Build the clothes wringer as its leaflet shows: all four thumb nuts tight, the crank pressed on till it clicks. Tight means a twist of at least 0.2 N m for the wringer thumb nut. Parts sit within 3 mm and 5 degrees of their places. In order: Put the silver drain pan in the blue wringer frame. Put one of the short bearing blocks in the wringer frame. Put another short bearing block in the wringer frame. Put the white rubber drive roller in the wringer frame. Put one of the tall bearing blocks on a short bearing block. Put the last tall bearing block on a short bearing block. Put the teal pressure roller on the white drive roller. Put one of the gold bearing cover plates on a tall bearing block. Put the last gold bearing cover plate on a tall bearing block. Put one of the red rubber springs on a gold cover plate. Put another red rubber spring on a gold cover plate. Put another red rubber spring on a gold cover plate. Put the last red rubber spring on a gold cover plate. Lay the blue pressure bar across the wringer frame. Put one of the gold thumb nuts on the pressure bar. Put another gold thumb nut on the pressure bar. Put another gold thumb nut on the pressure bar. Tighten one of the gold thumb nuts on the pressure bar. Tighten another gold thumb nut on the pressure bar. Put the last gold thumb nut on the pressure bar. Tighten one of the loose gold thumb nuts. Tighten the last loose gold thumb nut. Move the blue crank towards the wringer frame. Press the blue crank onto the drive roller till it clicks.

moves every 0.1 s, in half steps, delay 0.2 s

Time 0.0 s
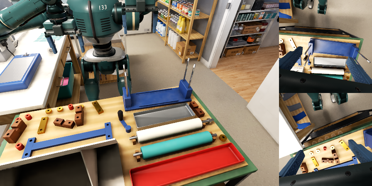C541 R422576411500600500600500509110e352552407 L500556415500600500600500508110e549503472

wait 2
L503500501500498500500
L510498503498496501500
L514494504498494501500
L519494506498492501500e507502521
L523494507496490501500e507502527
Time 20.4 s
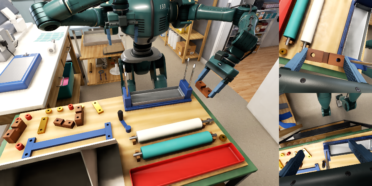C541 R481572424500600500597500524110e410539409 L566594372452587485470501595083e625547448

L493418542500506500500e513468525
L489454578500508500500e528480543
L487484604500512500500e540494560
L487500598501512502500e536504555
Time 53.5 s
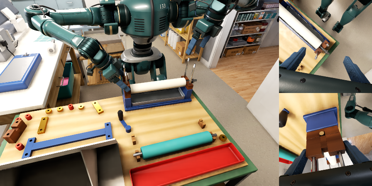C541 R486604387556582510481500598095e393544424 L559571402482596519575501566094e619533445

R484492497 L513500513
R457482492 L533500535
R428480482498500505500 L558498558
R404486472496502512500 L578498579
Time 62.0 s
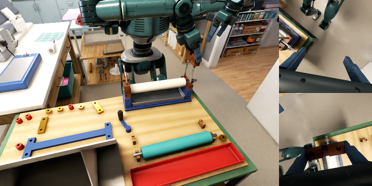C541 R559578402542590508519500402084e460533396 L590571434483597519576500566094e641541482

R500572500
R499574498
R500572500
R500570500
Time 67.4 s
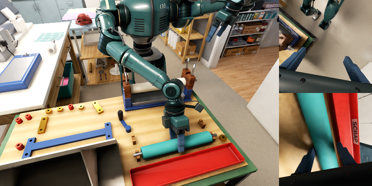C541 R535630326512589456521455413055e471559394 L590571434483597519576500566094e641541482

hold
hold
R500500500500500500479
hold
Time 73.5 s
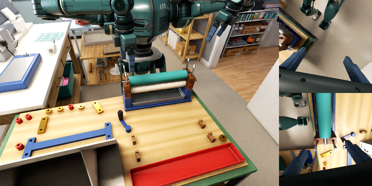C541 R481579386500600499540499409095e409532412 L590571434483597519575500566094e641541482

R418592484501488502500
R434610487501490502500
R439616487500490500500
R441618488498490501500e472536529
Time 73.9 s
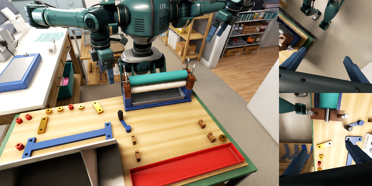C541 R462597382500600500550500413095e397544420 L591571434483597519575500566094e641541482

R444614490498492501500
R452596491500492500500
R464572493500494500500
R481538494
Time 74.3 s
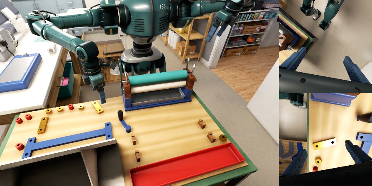C541 R451621380500600500556500417095e391551425 L590571434483597519575500566094e641541482

hold
R500500500
hold
R500502500
R500520500
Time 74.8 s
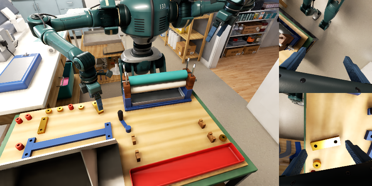C541 R448626379500600499557500418095e391553426 L591571434483597519576500566094e641541482

R500540500500498500500
R500542500
R500532500
R500516500
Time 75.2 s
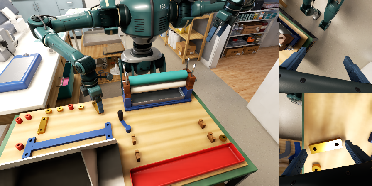C541 R448632379500600500557500418095e392554425 L590571434483597519576500566094e641541482

hold
R500500500
hold
R500500500500500500479
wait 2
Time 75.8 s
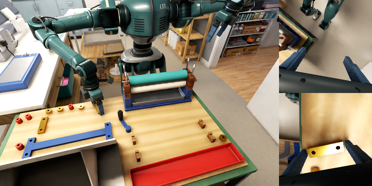C541 R448634379500600499557500418095e392555425 L590571434483597519576500566094e641541482

hold
R500496500
R500472500
R504440499
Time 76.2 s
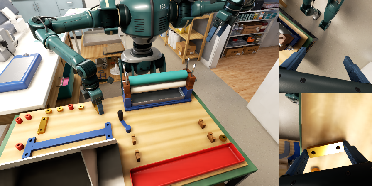C541 R448634379500600499557500418084e392555425 L590571434483597519576500566094e641541482

R516410503500506500500
R532394506500512500500e505468496
R553394512500518500500
R569402516500524500500
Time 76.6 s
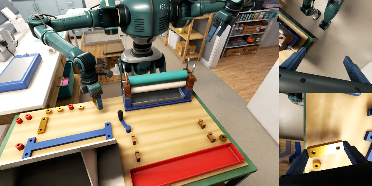C541 R450620379500600499555499416084e391551426 L590571434483597519576500566094e641541482

R578406518500528500500
R577406516502528499500
R578406518502528499500e552450459
R575410516500526500500e553444465
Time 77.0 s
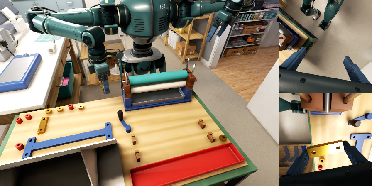C541 R465599383500600499539499408084e399543418 L590571434483597519576500566094e641541482

R562424515500522500500
R546444510500516500500
R525468504500510500500
R509488501
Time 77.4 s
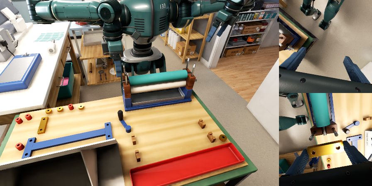C541 R479581386500600500522500402084e409533412 L591571434483597519576500566094e641541482

hold
hold
R500500500
R503500501
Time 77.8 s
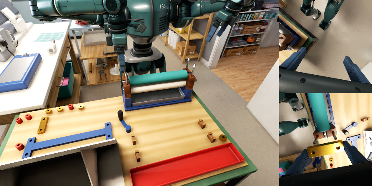C541 R481579387500600499519499402084e410532411 L590571434483597519576500566094e641541482

R511504501
R520510502
R517514500
R507514502
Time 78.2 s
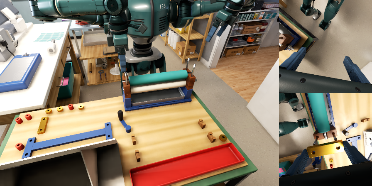C541 R483580387500600499519499402084e411532410 L590571434483597519576500566094e641541482

R500512500
R498512501
hold
hold
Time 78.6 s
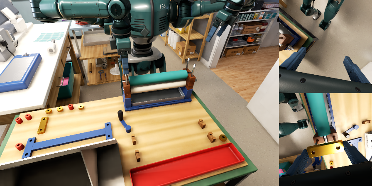C541 R484583387500600499519499402084e412533410 L590571434483597519576500566094e641541482

hold
R500522500
R500546500
R500558500
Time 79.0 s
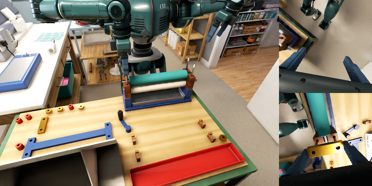C541 R484585387500600499519499402084e412534409 L591571434483597519576500566094e641541482

R502556499e502514495
R500544500
R500526500
R500512500
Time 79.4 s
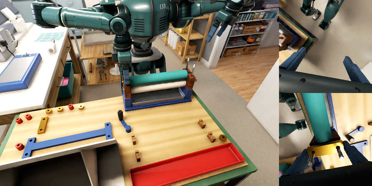C541 R484597387500600499519499402084e412538408 L590571434483597519576500566094e641541482

hold
hold
R500502500501498502514
R500502500501498502511
R500502500500500500500
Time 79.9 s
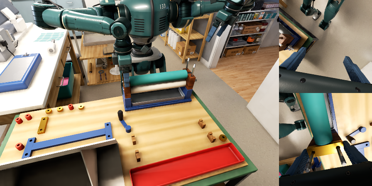C541 R484598387500600499519499402084e412538408 L590571434483597519576500566094e641541482

hold
R498484501 L496500518
R497456499 L487500549
R476452491 L482500572
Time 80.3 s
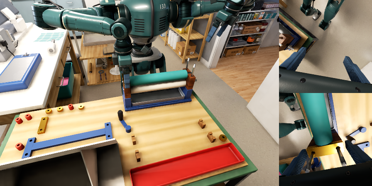C541 R484598387499600499520500402095e412538408 L590571435483597519576500566094e641542482

R435478478 L480500579
R404512465500498500500 L483500561
R391534459 L491500529
R388546458e442532552 L498500507
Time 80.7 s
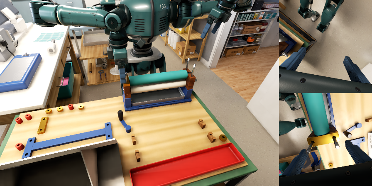C541 R475592384499600499520499402095e403539414 L587571449484597518576500566094e643544492

R388548456500498500500e450526551
R388546458
R389548460500498500500
R389548460
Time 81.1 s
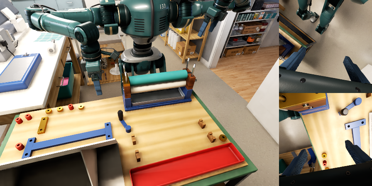C541 R451601374500600499521499402095e392546425 L586571451483597519576500566094e643544492

R386548459
R388548458499498503500
R388548458
R390546457498498501500
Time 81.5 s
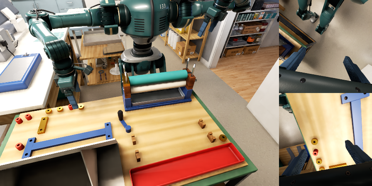C541 R427611365500600500522500402095e388551431 L586571451483597519576500566094e643544492

R388546458
R400540462500498500500e512504481
R421534468e515502476
R449520475498498501500e512502481
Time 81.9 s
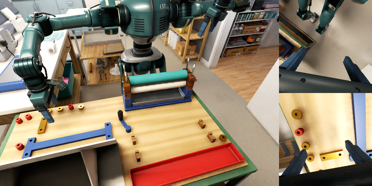C541 R403622357500600500523500403095e389553430 L586571451483597519576500566094e643544492

R479510488
hold
hold
hold
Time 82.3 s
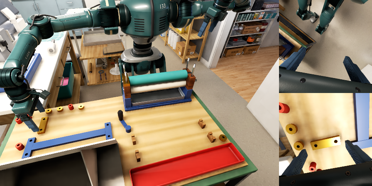C541 R394626353500600500525500403095e390554427 L586571451483597519576500566094e643544492

R500498500
R500502500
R500522500
R500542500
R500542500
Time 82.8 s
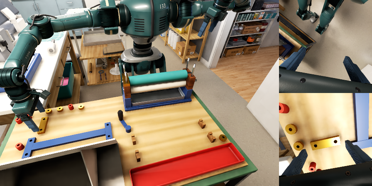C541 R394626353500600500525500403095e390554427 L586571451483597519576500566094e643544492

R500532500
R500516500
hold
hold
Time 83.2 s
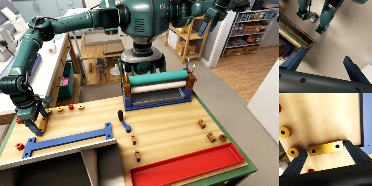C541 R394634353500600500525500403095e391556425 L586571451483597519576500566094e643544492

R500500500500500500479
hold
hold
hold
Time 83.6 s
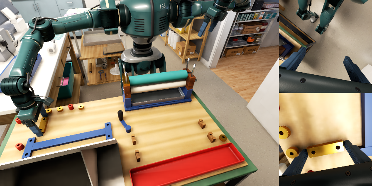C541 R394634353500600500525500403084e391556425 L586571451483597519576500566094e643544492

R502496499
R505470502
R516440505
R549426515
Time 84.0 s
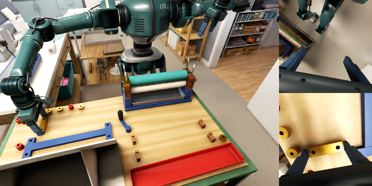C541 R395632353500600500525500403084e391555426 L586571451483597519576500566094e643544492

R584428524500502500500
R605432529
R615436534
R615438534e506478494
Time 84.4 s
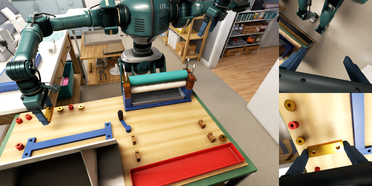C541 R410617358499600499524499403084e388552430 L586571451483597519576500566094e643544492

R617438534
R617438534502502499500
R618440536
R615438534
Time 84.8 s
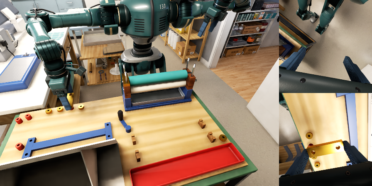C541 R434604365499600499523499403084e390548427 L586571451483597519576500566094e643544492

R615438534e539462459
R617438534
R615440534499502498500
R615440534
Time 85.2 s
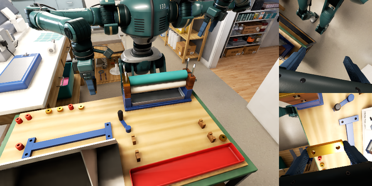C541 R459591372499600499523500403084e399540419 L586571451484597519576500566094e643544492

R615440534e572452456
R617440534e582450457
R617446534502502499500e588452461
R620460535e594458466
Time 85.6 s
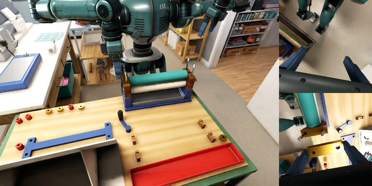C541 R484578380500600499522499402084e414531409 L586571451484597519576500566094e643544492

R624474536e604464471
R627492537e607476474
R627506539497502499500e614482480
R627514537e616488486 L500498500
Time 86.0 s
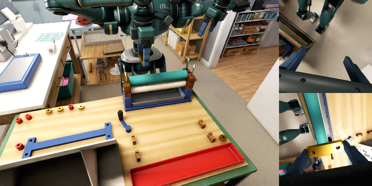C541 R510573388500600500521500402084e436523402 L586571451484597519576500566094e643544492

R627518537e620496493
R627520537e621502501
R622520534e618508510
R603516528499502498500e601508516
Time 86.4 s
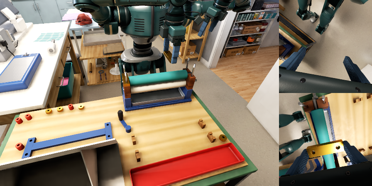C541 R538577396500600499520499402084e462522400 L586571451484597519576500566094e643544492

R580512523
R544506510
R513502502
hold
